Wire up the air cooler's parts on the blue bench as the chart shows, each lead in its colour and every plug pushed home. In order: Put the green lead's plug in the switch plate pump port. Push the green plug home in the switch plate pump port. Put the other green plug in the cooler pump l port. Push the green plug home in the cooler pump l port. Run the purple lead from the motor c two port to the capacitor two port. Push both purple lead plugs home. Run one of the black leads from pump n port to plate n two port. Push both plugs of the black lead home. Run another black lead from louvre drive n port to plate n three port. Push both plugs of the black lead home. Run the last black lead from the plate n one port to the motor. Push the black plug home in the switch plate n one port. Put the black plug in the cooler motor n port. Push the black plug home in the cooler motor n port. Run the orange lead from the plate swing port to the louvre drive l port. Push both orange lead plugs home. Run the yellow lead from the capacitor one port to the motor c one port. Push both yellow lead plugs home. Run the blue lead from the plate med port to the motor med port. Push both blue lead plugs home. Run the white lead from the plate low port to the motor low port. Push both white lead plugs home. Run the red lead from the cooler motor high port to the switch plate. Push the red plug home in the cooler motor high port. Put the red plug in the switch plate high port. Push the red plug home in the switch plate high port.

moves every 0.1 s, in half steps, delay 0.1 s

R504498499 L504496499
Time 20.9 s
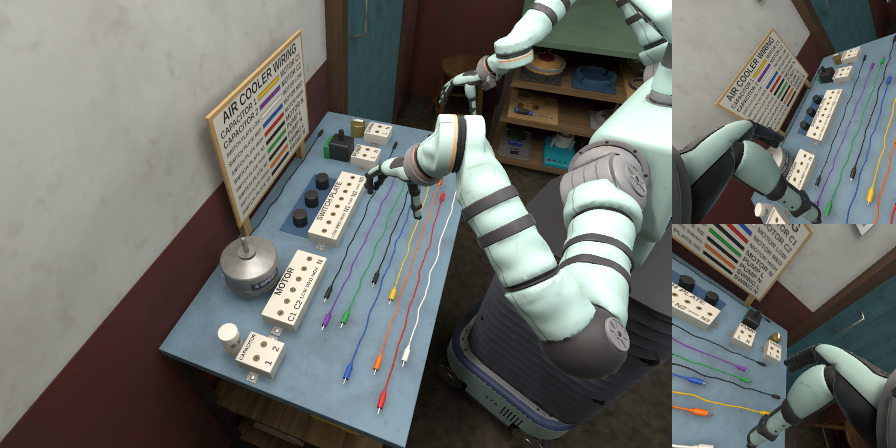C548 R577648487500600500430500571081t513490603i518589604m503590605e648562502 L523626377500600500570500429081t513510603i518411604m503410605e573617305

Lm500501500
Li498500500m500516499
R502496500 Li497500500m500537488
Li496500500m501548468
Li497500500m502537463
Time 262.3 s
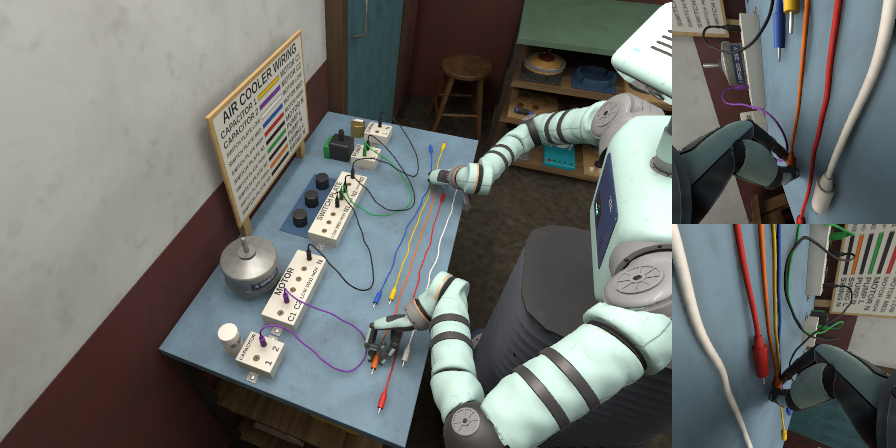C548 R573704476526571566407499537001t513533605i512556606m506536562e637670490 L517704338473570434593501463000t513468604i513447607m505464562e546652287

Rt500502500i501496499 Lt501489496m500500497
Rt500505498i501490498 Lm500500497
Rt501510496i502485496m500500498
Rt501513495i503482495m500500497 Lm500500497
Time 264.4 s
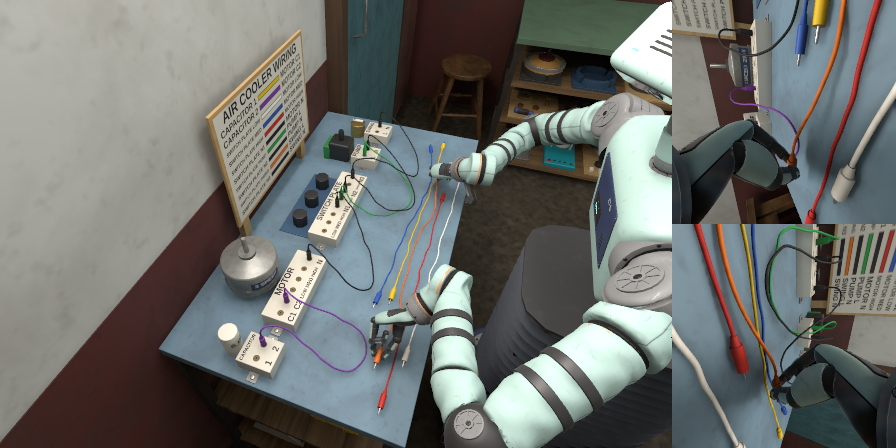C548 R573697475523578558406502535000t513535604i513554606m506537553e638667492 L519697340477578441592499462001t513470604i513450606m506462553e545646284

R496462489467496508500 L504462511531504482500i501508498
R496462489465496509500 L505462513531504482500t501491497i501509497
R495464495463494511500 L503462518533506483500t502489497i502510497
R494464501464494513500 L505462526534506485500t502488496i502511496
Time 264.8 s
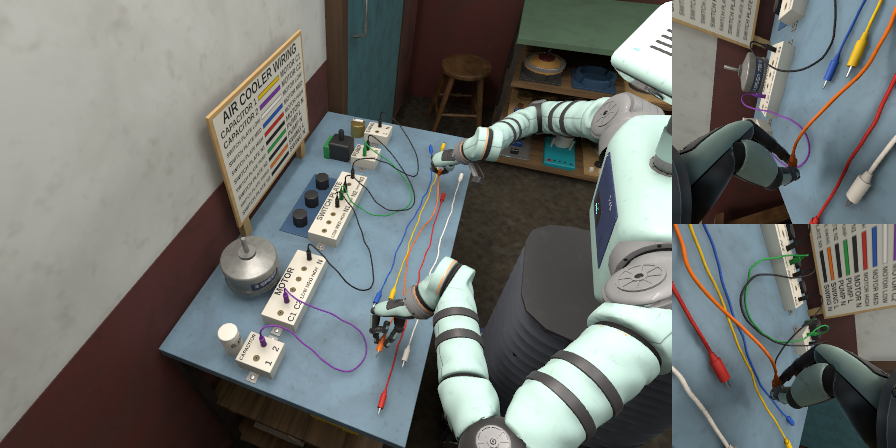C548 R571689472516592536405504531000t513535604i513554606m506537553e642660497 L519689344486592463590497457001t512470605i513451606m506462554e547636276

R489462508466494513500 L503462538534506485500t502487496i502513496m500500499
R485462515468492514500 L500462551534506487500t501486495i502514495
R483464520469492516500 L499462557535506489500
R484464521467492519500 L500464561537508489500
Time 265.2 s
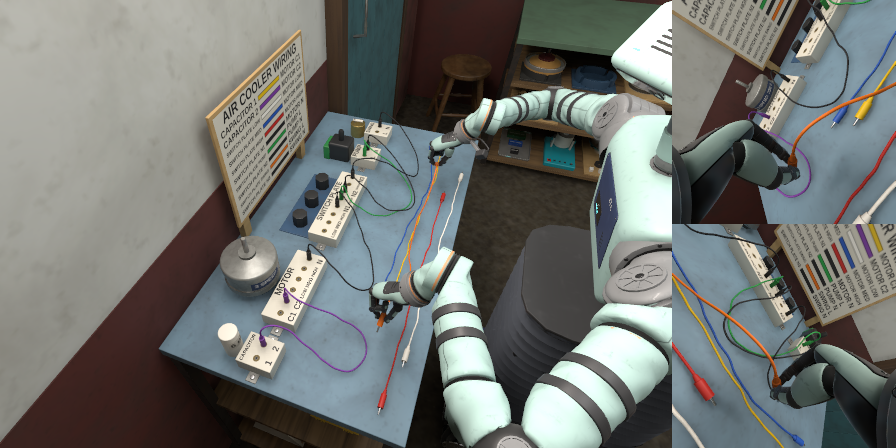C548 R568683474506599515403502526000t513535604i513554606m506537553e648654501 L520683353493599485588499453000t512470604i513451606m506462553e548633274

R482464522467492519500 L500464563537508491500
R482462522469492518500 L500464563535508491500
R479462518469492520500 L498464565535508491500
R476462515470492522500e508526488 L499462569537508493500
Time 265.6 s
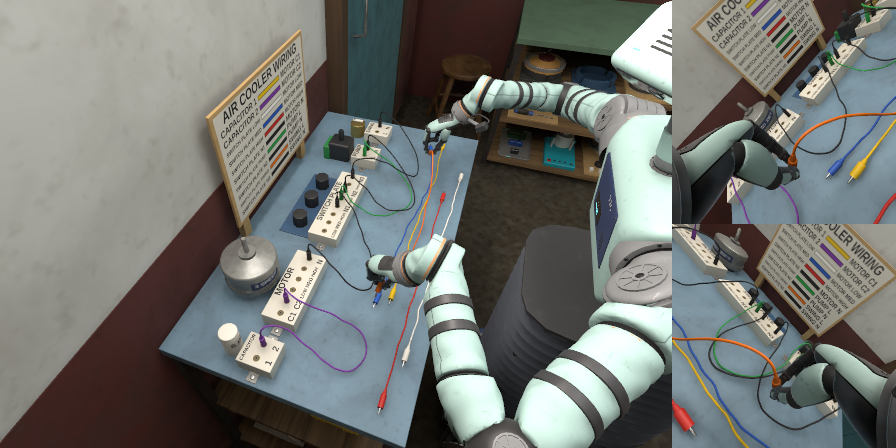C548 R563675478493599491402495520000t512535604i513554606m506537553e656652501 L519675369500599511585506448000t512469604i513451606m506462553e547634276

R474462513472490522500e498530488 L500462573538510495500
R473464509474488521500e489528488 L498462576536512497500
R471464508474488521500 L498464574534512497500
R473466507475490519500 L501466567532510498500
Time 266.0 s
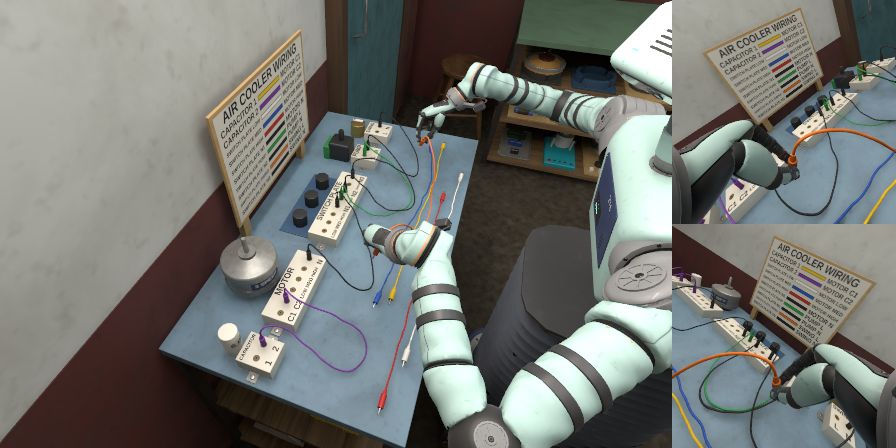C548 R556666480479592468402483514000t512535604i513554606m506537553e657657499 L519666386506593537582517445000t512469604i513451606m506462553e544639282

R482474503483492516500 L502474551524508499500
R490482500488494511500 L500484533516504499500
R496488499495498505500 L501490514510502500500t502489496i502512496
Lt502492497i501508497
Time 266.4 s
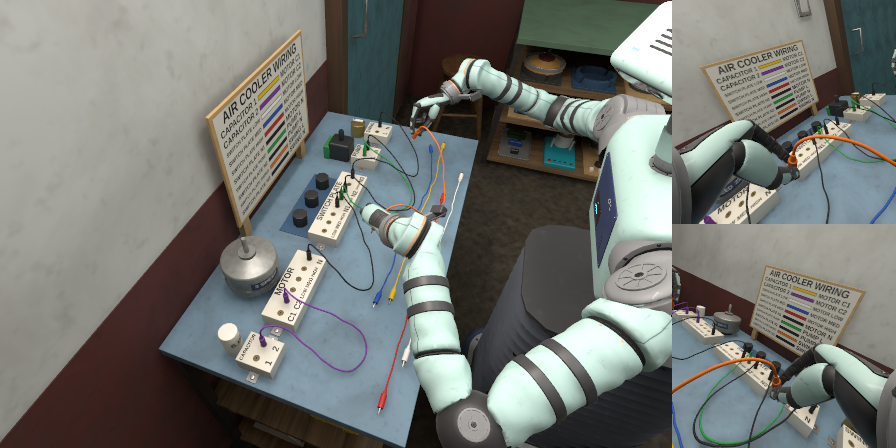C548 R552662480473585455404475511000t512535604i513554606m506537553e654660498 L518662396509586551579525444000t512469604i513451606m506462553e542644288

Lt502493498i501507498m500500501
hold
L502498500
Lm500500501 B500498500
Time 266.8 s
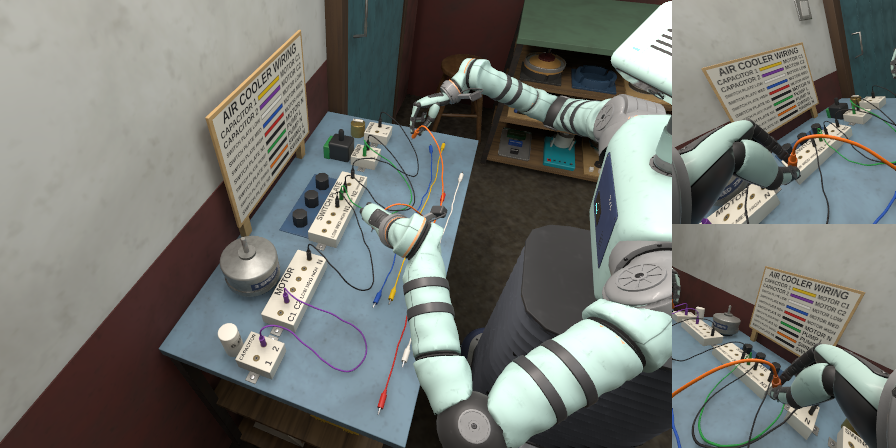C548 R552661480472585456404475511000t512535604i513554606m506537553e654660498 L518662396509585552579526444001t513470604i513450606m506462554e542645288

B502489500
B504475500
B506461500
B507451500
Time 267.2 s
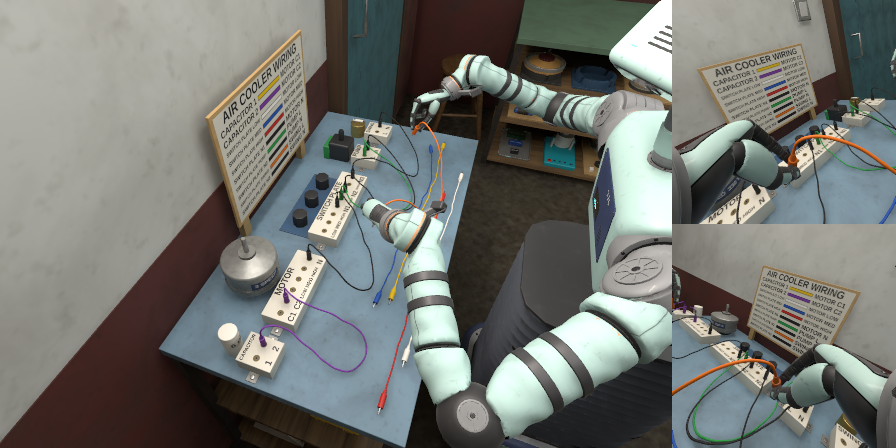C548 R554661489473586456404475511000t512535604i513554606m506537553e656660508 L520662405509585552579526444001t513470605i513450606m506462554e544645299

B508446499
B509444499
B509446500
B508453500
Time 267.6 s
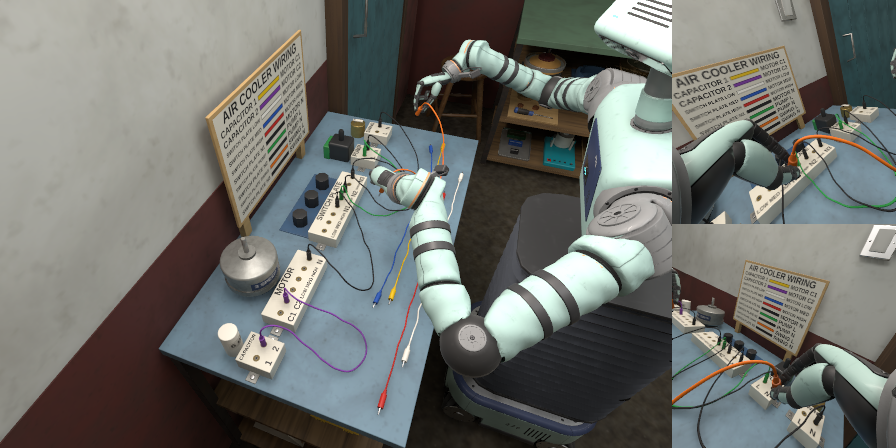C548 R560662515472585456404475512000t512535604i513554606m506537553e661660531 L526662431509585551579526444001t513470605i513450606m506462554e549645322

B506463500
B503477500
B501491500
R500492488
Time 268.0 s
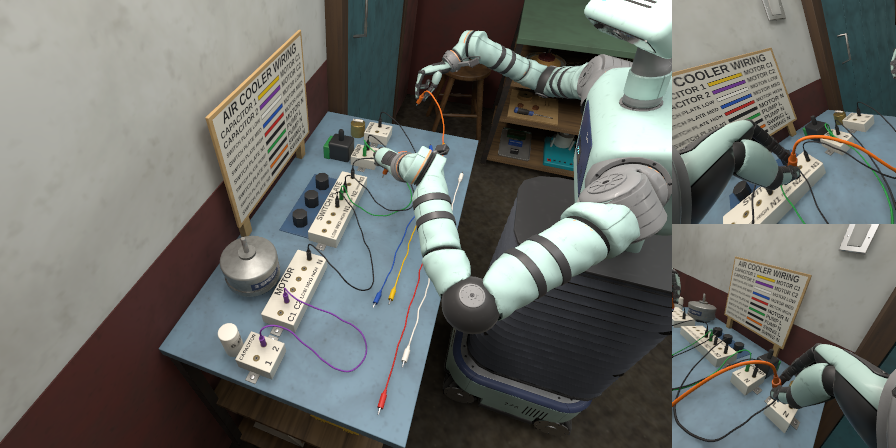C548 R562662526472585455404475512000t512535604i513554606m506537553e663660542 L528662443509586551579525444001t513470605i513450606m506462554e552645332

hold
hold
hold
hold
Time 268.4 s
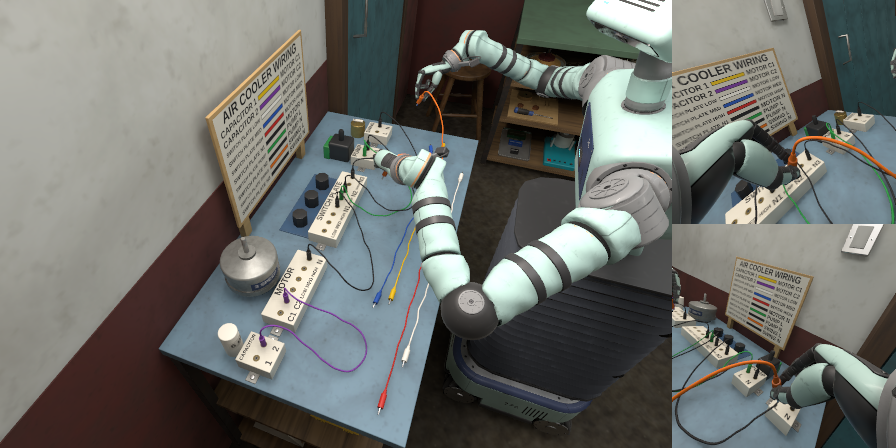C548 R561661525472585456404475512000t512535604i513554606m506537553e663660542 L528662441509585552579526444001t513470605i513450606m506462554e552645333

hold
hold
Lt500492498
hold
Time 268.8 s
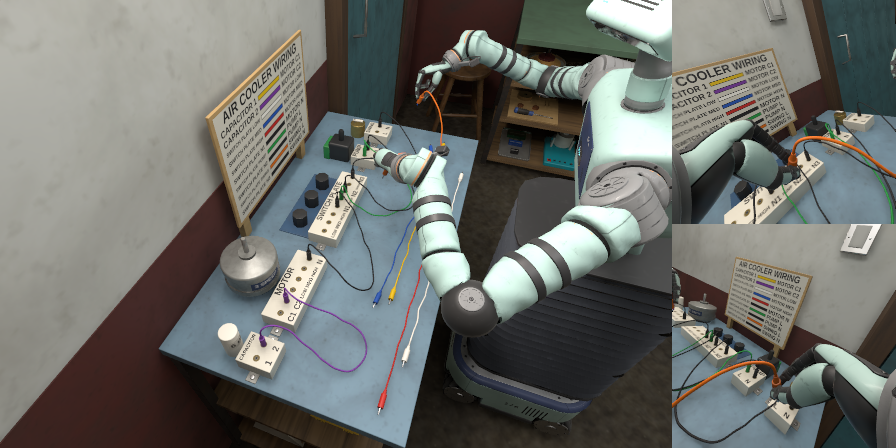C548 R562662525472585456404475512000t512535604i513554606m506537553e663660542 L528662441509585552579526444001t513470605i513450606m506462554e552645333

hold
hold
R494500501496498503500 L498500509504502501500
R484504503493494507500 L494504522510504500500
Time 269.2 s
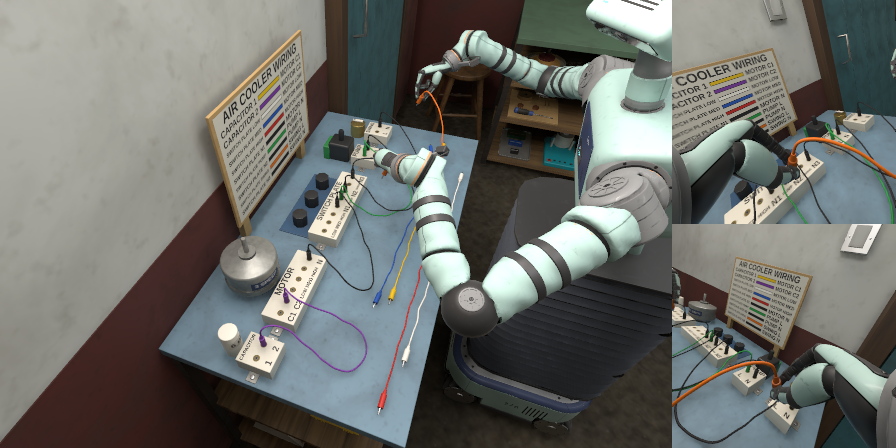C548 R561662525472585455404474511000t512535604i513554606m506537553e663661542 L527662442509585552578527444001t513470605i513450606m506462554e552646333

R471510510488492512500 L489512539518508500500
R458516514485490517500 L482516552522512500500
R448518516482488514500 L471516559522510498500t501491497i502509497
R440516518483490507500 L460516559519508494500t501490496i502510496
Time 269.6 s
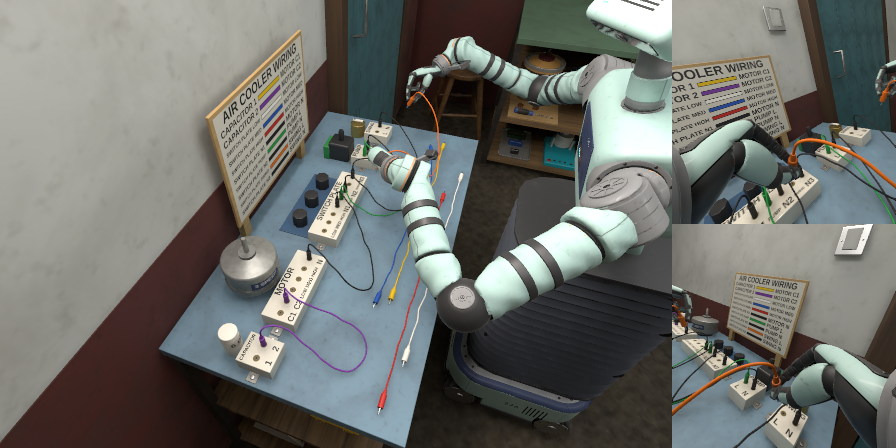C548 R553665527468577445406467508000t512535604i513554606m506537553e657666539 L524665452513578562575533442001t513470605i513450606m506462554e552651338

R432512519487496498500 L447514551510506488500t501488496i502512496m500500499
R427510520489498488500 L437510541500502482500t501487495i502513496
R432518519490500480500 L439516530494500479500t501486495i502514496
R446528517491502475500 L447526522491498477500i502515495m500500499
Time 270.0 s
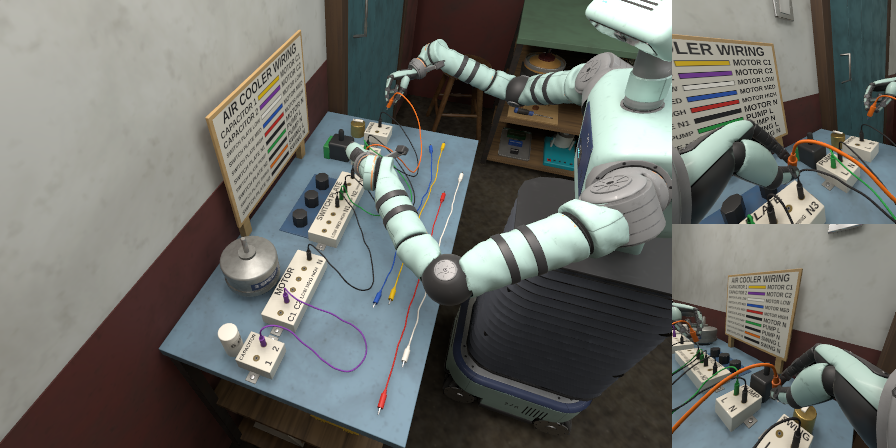C548 R536669532476572434404474507000t512535604i513554606m506537553e636663536 L510670463526572564576525441000t513469604i514450606m506462554e546648353

R463540511493502473500 L464538515491498475500
R479546506493502473500 L479546508491498475500t502486495
R490544502493502477500 L489544504490500480500
R496536501495502483500 L494536501493500483500
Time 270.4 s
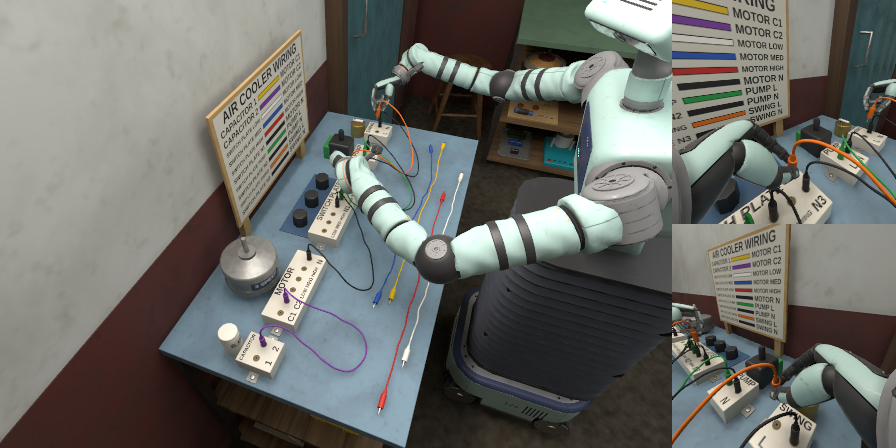C548 R531678534489570430401492508000t512535604i513554606m506537553e626659534 L505679466538571560580508440000t512469604i513450606m506462553e545649361

R498524500498502488500 L498524498496498489500
R500514500499502494500 L500512498497498494500t502490497i502511497
L502504498t501494498i501507498
Lt501493498m500500501
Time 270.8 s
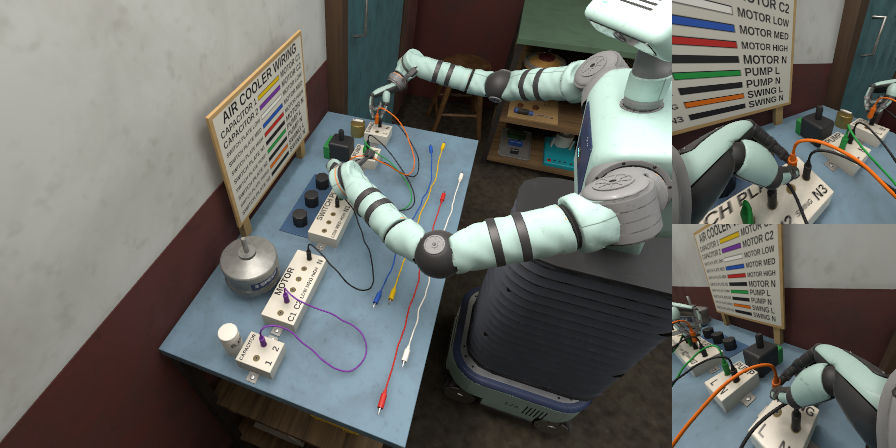C548 R530684534493569428400500509000t512535604i513554606m506537553e622658532 L504684466543569558580500440001t513469604i513450607m506462553e546651365

Lt501494498i502511497
hold
R504498497
R503504495 L502504500
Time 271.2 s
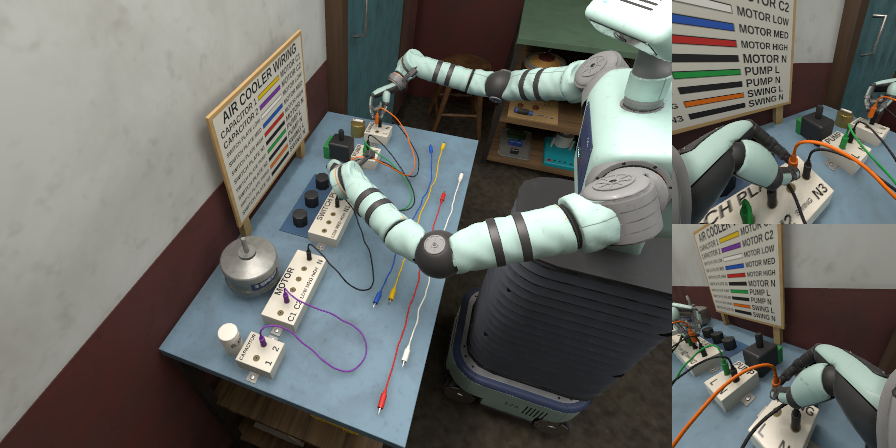C548 R530684534493569428400500509000t512535604i513554606m506537553e622658532 L504684466543569558580500440002t513471605i514451607m506462554e546651365

R505508495500500498500 L502512500
R507512497 L504516499
R506514497 L504514499
R504512497 L502512498
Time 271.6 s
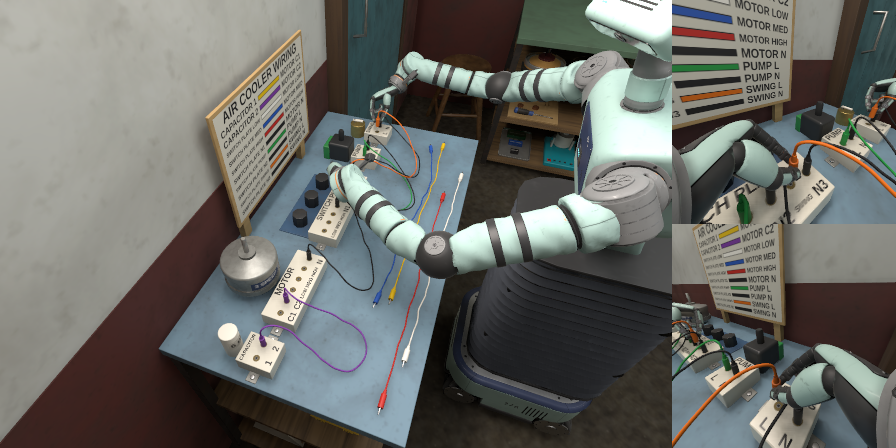C548 R531687534494569428400501509000t513535604i513554606m506537553e623659532 L504687466543570558580500440002t513471605i514451606m506462554e547652366

R504508497 L502510498t500492498i501509497m500501501
R502506498 L502508498
R502506500 L502506498
Lt500490497i501510496
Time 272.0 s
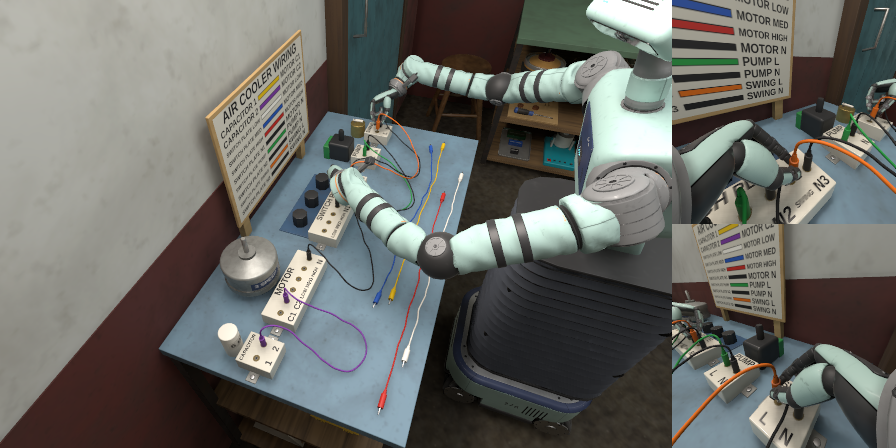C548 R531689534494569428400500509000t513535604i513554606m506537553e623660531 L504689466543569558580501440001t514471605i514452606m506463555e547654367

Lt499489497i501511496m500499499
R500500498 Lt500487496i502512495
Lt500486495i502513495m500499498
Lt500485495i502514495
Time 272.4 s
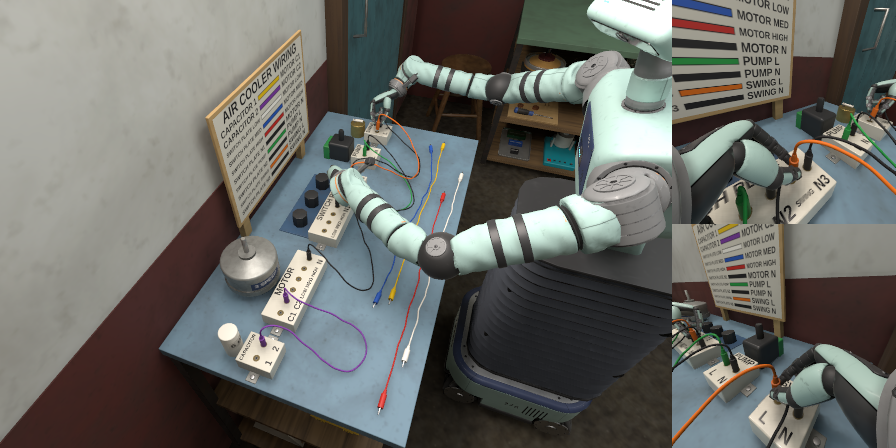C548 R531689534494569428400500509000t513535605i513553606m506537553e622660531 L504689466543569558580501440002t514471605i514452606m506462554e547654367

L502502500t500484495i502515494
L502496500
L502488500
L502478500t501487496i502514495
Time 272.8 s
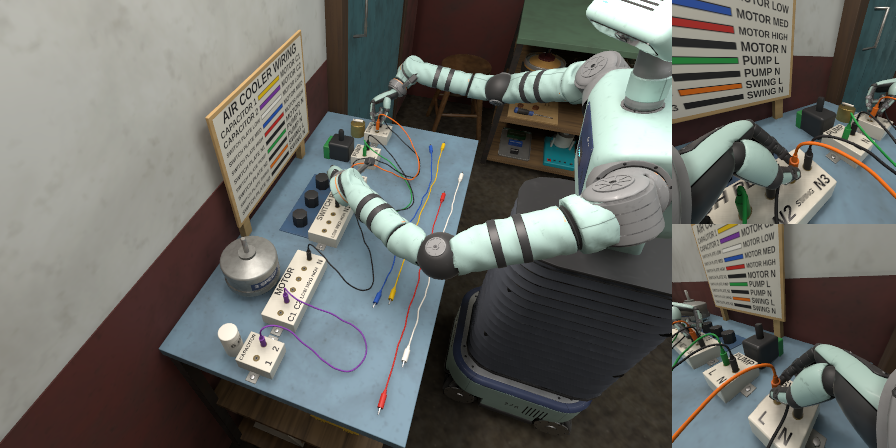C548 R531689534494569428400500509000t513535605i513553606m506537553e622660531 L504689466543570558580500440001t513471605i514452606m506462553e547654367

L502474500t500491497i500510497
L502476498t500492497i500508497m500500501
L502482498
L502488500m500501502
